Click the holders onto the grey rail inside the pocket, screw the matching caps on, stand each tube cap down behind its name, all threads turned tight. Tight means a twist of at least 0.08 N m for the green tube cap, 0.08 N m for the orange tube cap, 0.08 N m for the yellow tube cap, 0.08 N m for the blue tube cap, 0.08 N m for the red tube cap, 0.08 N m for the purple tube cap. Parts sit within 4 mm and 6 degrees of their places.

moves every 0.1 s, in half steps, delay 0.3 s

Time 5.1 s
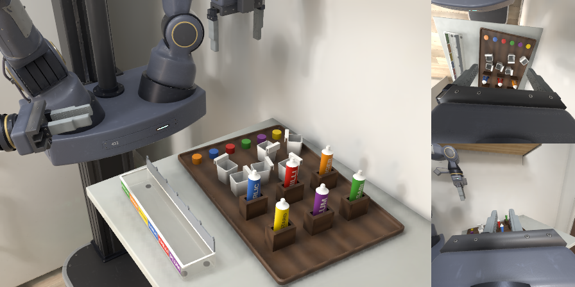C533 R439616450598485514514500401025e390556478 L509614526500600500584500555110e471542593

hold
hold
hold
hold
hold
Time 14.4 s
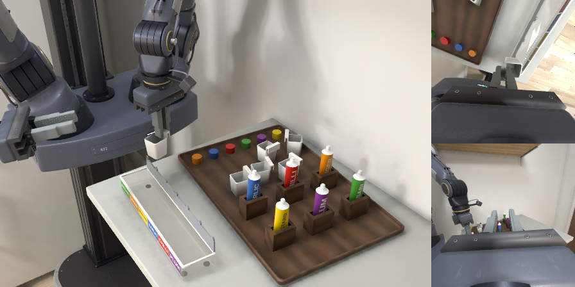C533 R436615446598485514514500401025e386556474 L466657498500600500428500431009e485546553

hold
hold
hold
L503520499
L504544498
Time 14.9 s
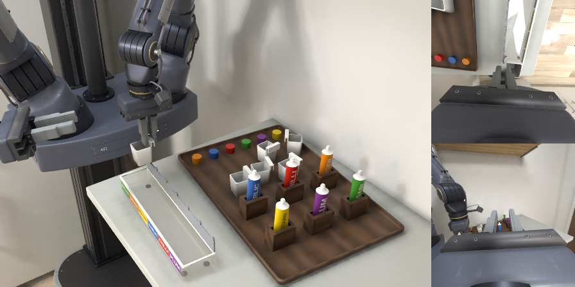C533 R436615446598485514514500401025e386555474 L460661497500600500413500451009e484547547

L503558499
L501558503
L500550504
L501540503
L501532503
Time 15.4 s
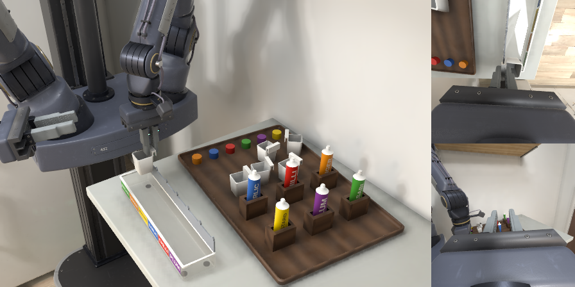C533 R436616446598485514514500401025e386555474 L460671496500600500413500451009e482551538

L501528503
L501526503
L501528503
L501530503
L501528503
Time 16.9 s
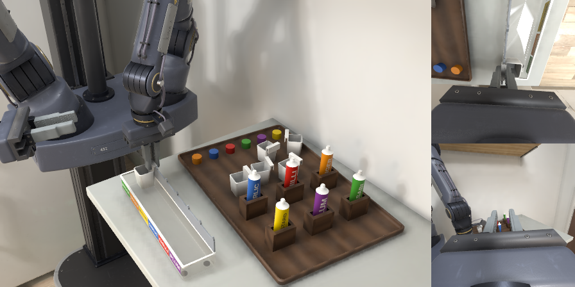C533 R436615446598485514514500401025e386555474 L460678497500600501413500451009e480554533

L501504503
hold
hold
L500500500500500500513
hold
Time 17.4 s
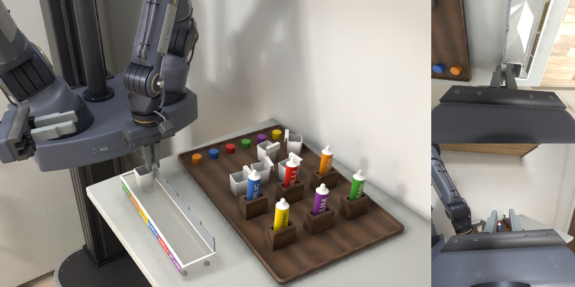C533 R436616446598485514514500401025e386555474 L460679497500600500413500451009e479554533

hold
hold
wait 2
L500488504
L501468503
L513446506500492500500
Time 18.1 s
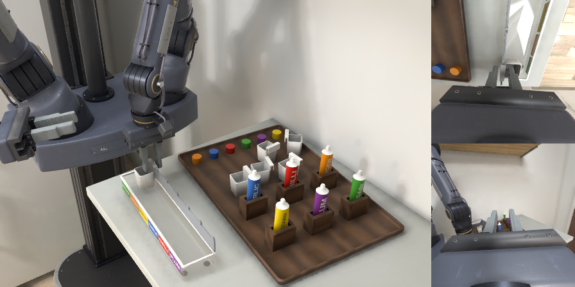C533 R436616446598485514514500401025e386556474 L460679496500600500413500451022e480554533

L532430513500480500500
L562438521500462500500
L593466531500440500500
L611496537500428500500
L618512537500424500500e526498530
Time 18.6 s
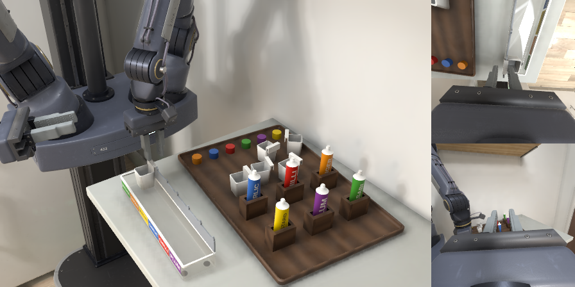C533 R436616446598485514514500401025e386556474 L463669497500600500416500445022e484549542

L621520539500422500500e522502518
L623524540501418498500
L623524540501420498500
L621522539501422498500
L621522539500422500500
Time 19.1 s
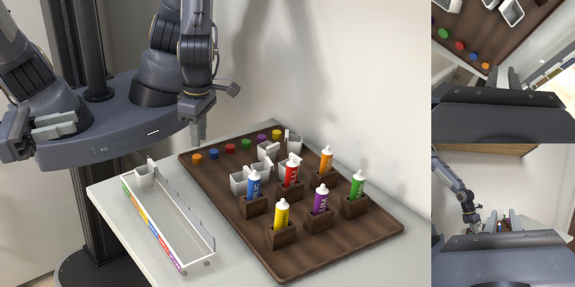C533 R436616446598485514514500401025e386556474 L492667506499600500466499406022e492547554

L618522537500424500500
L602518532501434498500
L572512525501452498500
L540506515499472497500
L516502505
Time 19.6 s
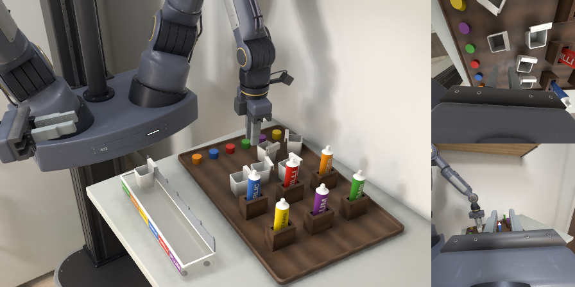C533 R436616446598485514514500401025e386556474 L524674516499600500538500408022e502550554

hold
hold
hold
hold
L499516502500498500500
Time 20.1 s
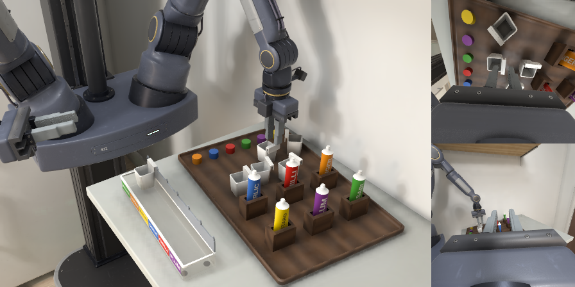C533 R436616446598485514514500401025e386556474 L535676519500600500559500419022e506552553

L499532502
L499536502
L499526502
L499514502
hold
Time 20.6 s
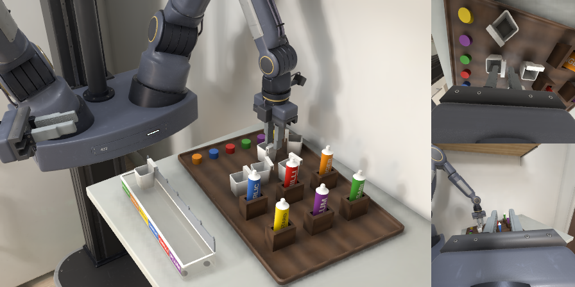C533 R436616446598485514514500401025e386556474 L535680519500600500560500420022e507554550

hold
L499498502
L499498502500500500478
Le497500493
hold
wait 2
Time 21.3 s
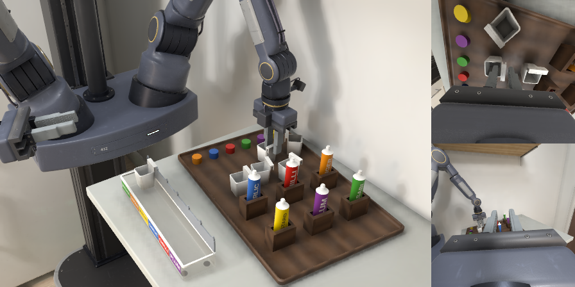C533 R436616446598485514514500401025e386556474 L535683519500600500560500420022e509556547

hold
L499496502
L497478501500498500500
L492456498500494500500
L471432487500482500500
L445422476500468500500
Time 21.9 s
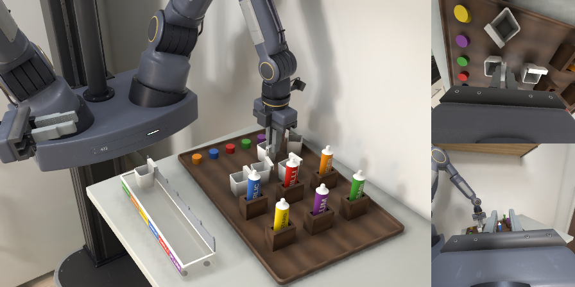C533 R436616446598485514514500401025e386556474 L535682519500600500560500420009e508556547

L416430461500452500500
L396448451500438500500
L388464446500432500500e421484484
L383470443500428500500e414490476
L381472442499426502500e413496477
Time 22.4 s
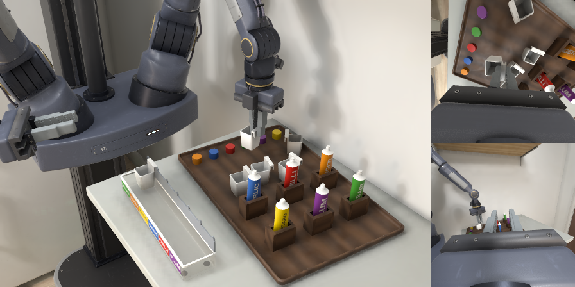C533 R436616446598485514514500401025e386555474 L522665512500600500580500440010e496548555

L383474443499428502500e414500480
L383474445499430502500e411504481
L386474445499430502500
L391488448499432502500
L405506456500442500500
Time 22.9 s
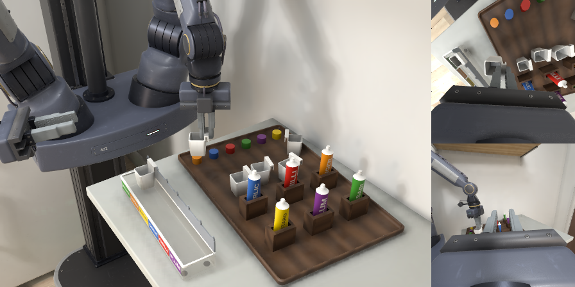C533 R436616446598485514514500401025e386556474 L490658497500600500600500501009e473545551

L439524472500462500500
L472534488499482502500
L494526499
L501510503
L501500503
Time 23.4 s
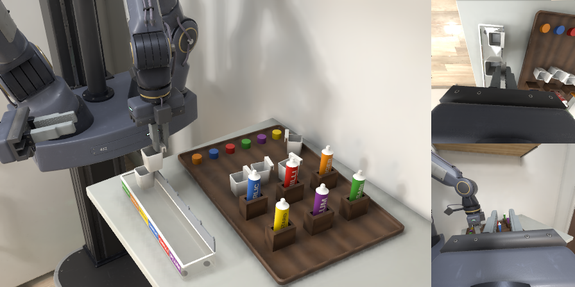C533 R435616446598485514514500401025e386556474 L467659485501600501588499548009e452550544

hold
L501502503
L501522503
L501546503
L501560503
L501560503
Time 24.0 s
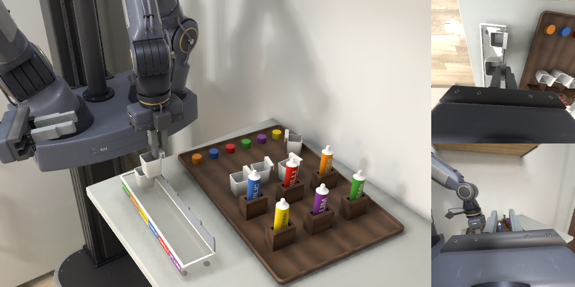C533 R436616446598485514514500401025e386556474 L467661485500600500587500549009e451551542

L501550503e497524463
L501540503e497522470
L501532503e501518475
L501526503e504516479
L501524503e503514480
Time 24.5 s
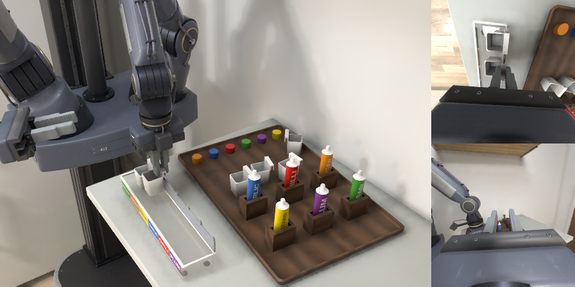C533 R436616446598485514514500401025e386556474 L466675485500600500587500549009e451556532

L501530503e497518477
hold
hold
L501518503
L501508503
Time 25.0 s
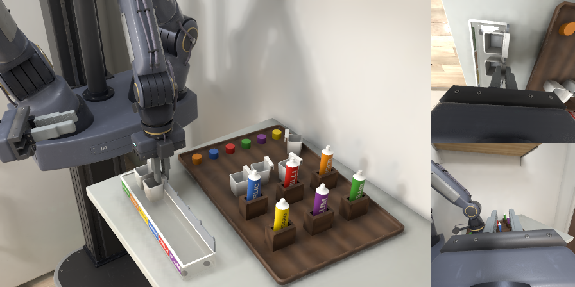C533 R436615446598485514514500401025e386556474 L467679485499600500587501549009e451558529

L501500503
L501494503
L501492503
hold
L501494503500500500500
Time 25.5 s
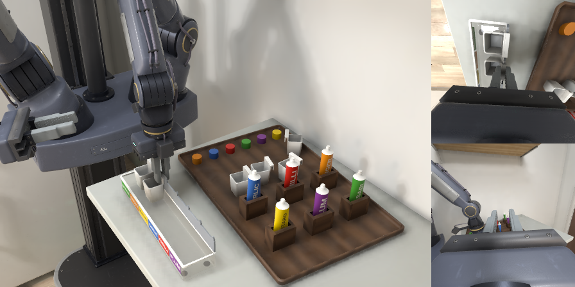C533 R436616446598485514514500401025e386556474 L467679485499600500587501549009e451558530

hold
hold
L499502502
L499504502
L501504503
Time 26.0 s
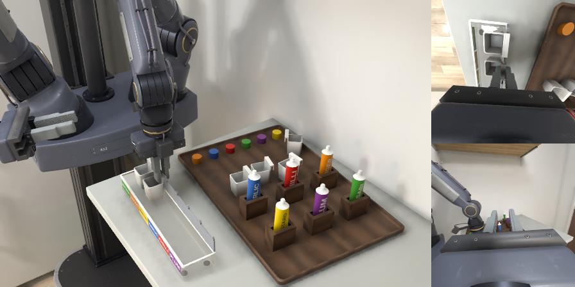C533 R436615446598485514514500401025e386555474 L467679485500600501587500549009e451558530

hold
hold
hold
L501500503502500501510
L501500503502500501509
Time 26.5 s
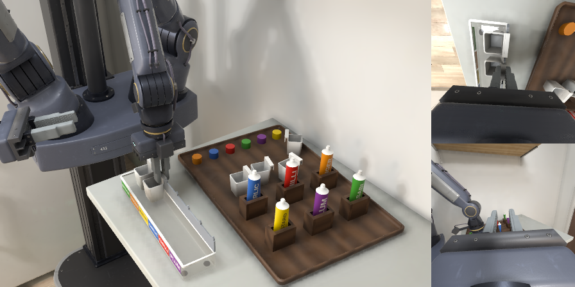C533 R436616446598485514514500401025e386555474 L467679485499600500587501549009e451558529

hold
hold
hold
L501500503501500498500
L501488503
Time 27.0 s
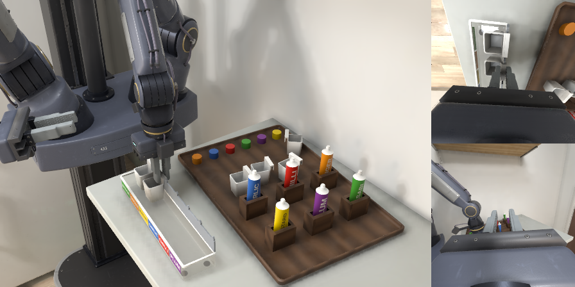C533 R436616446598485514514500401025e386556474 L467679485499600500587501549018e452558529

L501468503
L515452507500502500500
L538446514499504502500
L571458522500508500500
L600486528500510500500
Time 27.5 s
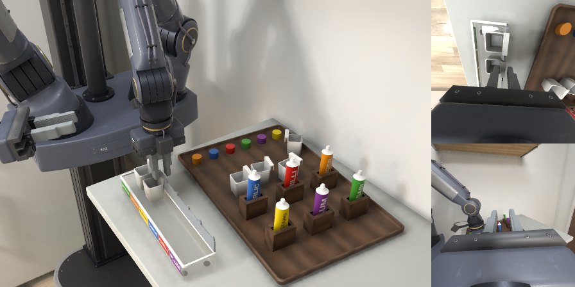C533 R436616446598485514514500401025e386555474 L467675485500600501587500549018e451557531

L618506532500512500500e571496494
L622514534500514500500
L625516537498514499500
L625516537498514499500
L624516536500512500500
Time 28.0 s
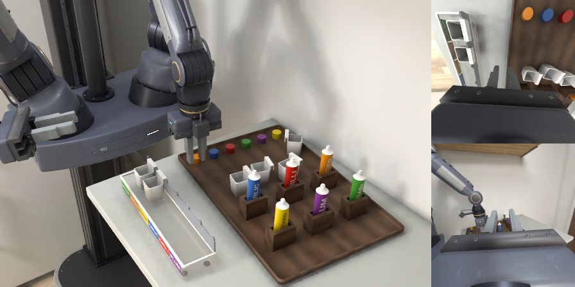C533 R436616446598485514514500401025e386556474 L490670491499600501591500541018e464552536

L620516533501512498500
L603514530499510497500
L575508522498508499500
L542504512e522510495
L517502506501502498500e504506493
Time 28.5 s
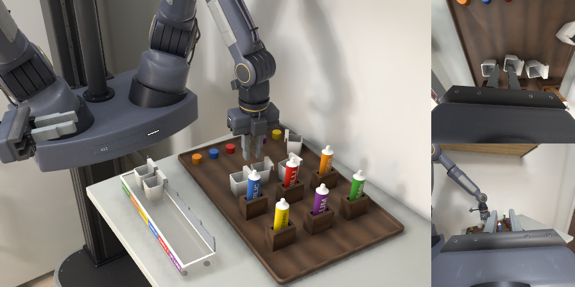C533 R436616446598485514514500401025e386556474 L523674500499600500595500530018e487554535

Le499502495
hold
hold
L499516502
L500532500
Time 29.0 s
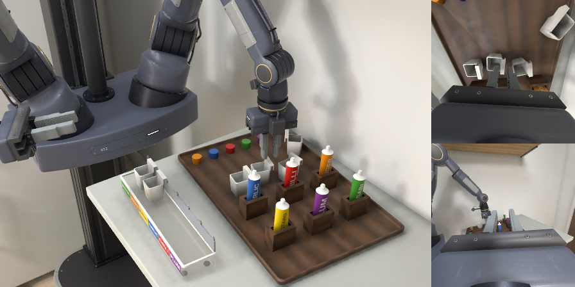C533 R436616446598485514514500401025e386556474 L531675502500600500596500527018e494556535

L500534500
L499526502
hold
L499504502
hold
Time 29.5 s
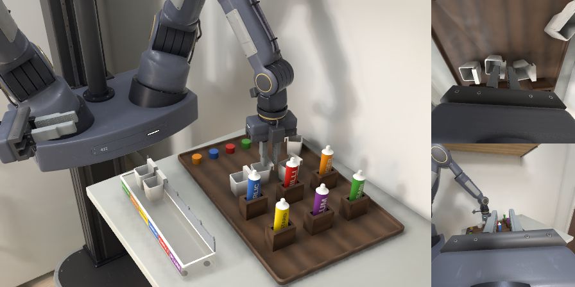C533 R436616446598485514514500401025e386556474 L531682501500600500596500527018e497559531

hold
L499498502500500500482
hold
hold
hold
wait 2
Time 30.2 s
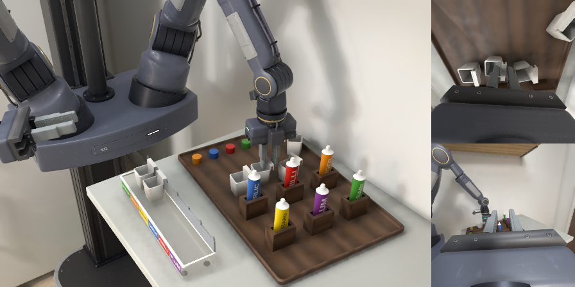C533 R436616446598485514514500401025e386556474 L531683501500600501596500527014e497560531

L501496503
L501480503
L499460502
L499434502
L499416502
L494408499e466464547
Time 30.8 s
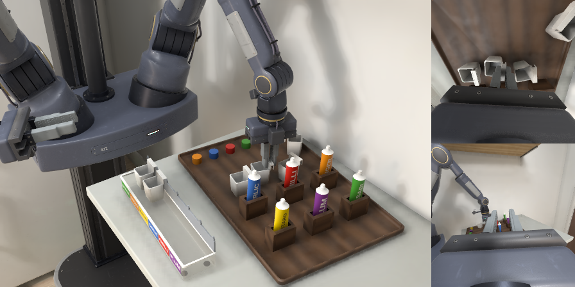C533 R436616446598485514514500401025e386556474 L531681501500600500596500527009e496559532

L485408493500498500500e463468545
L465414484500496500500e459472541
L443426475500494500500e457478532
L421452464500490500500e452486513
L404478453500488500500e448496494
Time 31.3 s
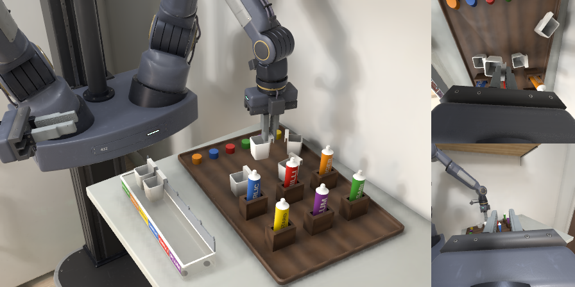C533 R436616446598485514514500401025e386556474 L529657500500600500596500528009e486548546

L396506451499488502500e446506477
L391522448499488502500
L390532449499488502500
L391534448500488500500
L394534452500488500500
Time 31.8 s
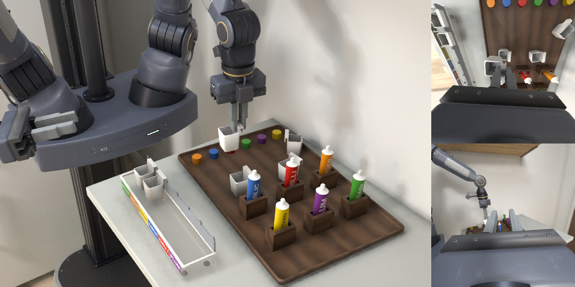C533 R436616446598485514514500401025e386556474 L508650490500600500593500536009e475547546

L400534456499488502500
L423526465497490501500e452524471
L452516478497494501500e465516481
L477504491
hold
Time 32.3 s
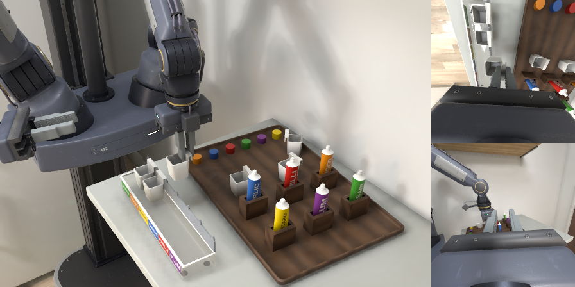C533 R436616446598485514514500401025e386556474 L480659477500600501589499546009e460553535

L501498503
hold
hold
hold
L502522504502500501500
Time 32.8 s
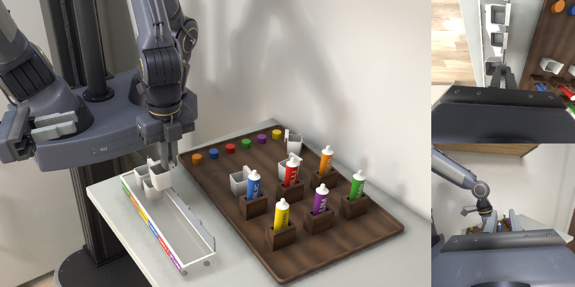C533 R436616446598485514514500401025e386556474 L473661473500600499587500549009e455555533

L502548504
L501560503
L501558503
L502550504
L501540503
L501532503
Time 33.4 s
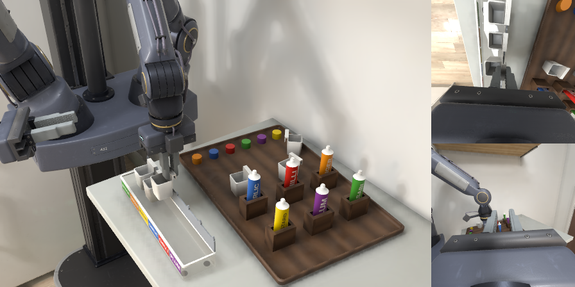C533 R436616446598485514514500401025e386556474 L473671473500600501587500548009e455559526

L501528503
L501524503
L501528503
L501530503
L501528503
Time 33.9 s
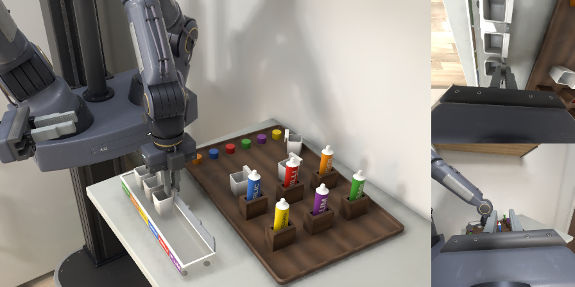C533 R436615446598485514514500401025e386555474 L473679473499600500587501549009e456562522

L501518503
L501506503
L501498503
L501492503
hold
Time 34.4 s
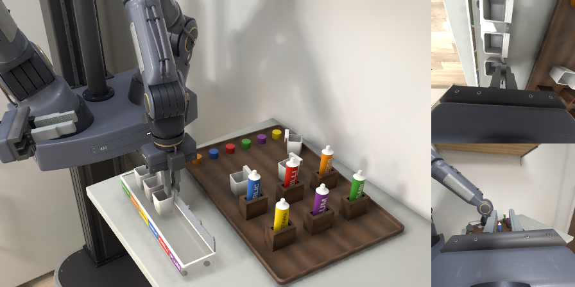C533 R436616446598485514514500401025e386556474 L473679473499600500587501549009e456562522

hold
hold
hold
L499498502
L499502502
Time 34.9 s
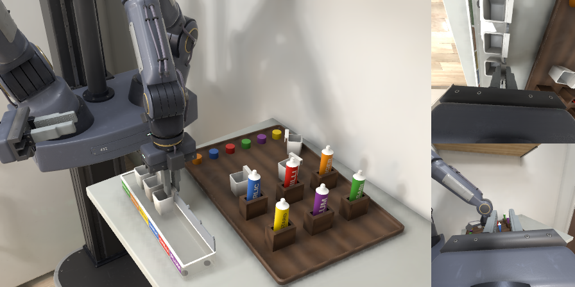C533 R436616446598485514514500401025e386556474 L473679473500600501587500549009e456562523

hold
L501500503
hold
hold
L501500503500500500513
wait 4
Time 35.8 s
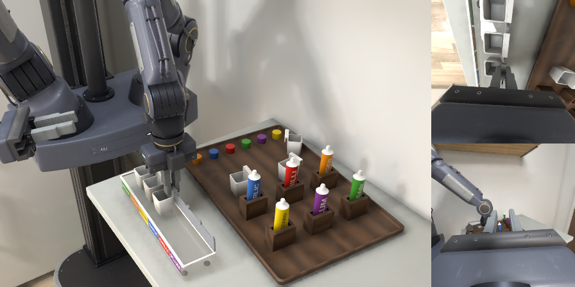C533 R436616446598485514514500401025e386556474 L473679473499600500587500549009e456562523

hold
L501488503
L501472503
L512456507
L530446516500502500500e509474531
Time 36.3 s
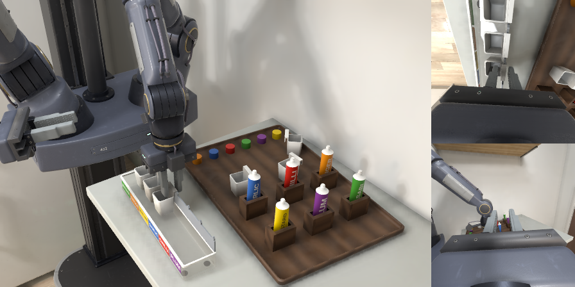C533 R436616446598485514514500401025e386556474 L473679473499600500587500549022e456562523

L558458528500504500500
L585486540500506500500
L605510547500508500500
L611518552500508500500
L610520551500508500500
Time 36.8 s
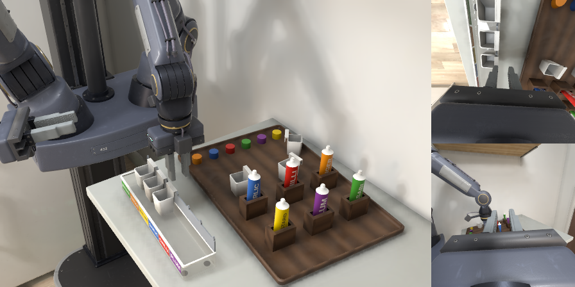C533 R435616446598485514514500401025e386556474 L482669477500600500588500547022e462556530

L608520549498510499500
L589518542499508497500
L565512532e538508500
L535504516500502500500e516506496
L515500507500502500500e507504497
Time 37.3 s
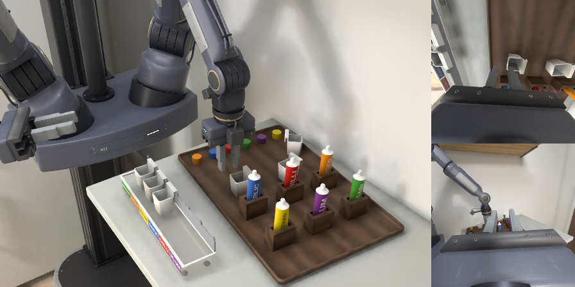C533 R436616446598485514514500401025e386556474 L511674490499600500592501539022e483556531

L502500504
hold
hold
L502516501
L502532501
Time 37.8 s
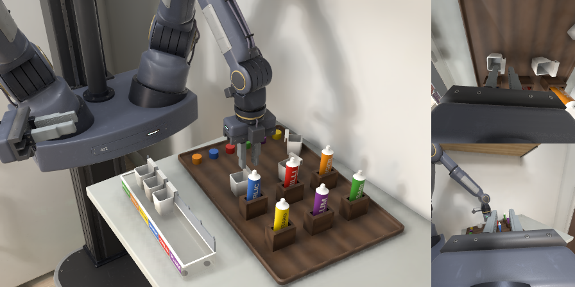C533 R436616446598485514514500401025e386556474 L518675492500600500593500538022e485556531

L500534500500498500500
L499526502
L499514502
hold
hold
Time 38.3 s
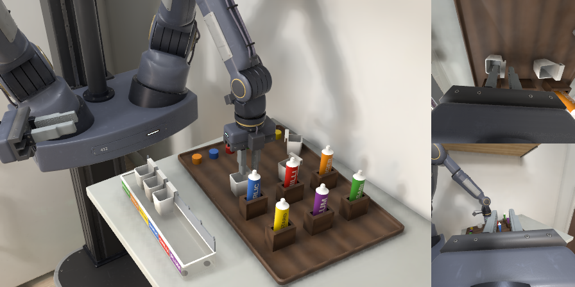C533 R436616446598485514514500401025e386556474 L518681492500600500592500538022e486559527

L501500503498500499478
hold
hold
hold
hold
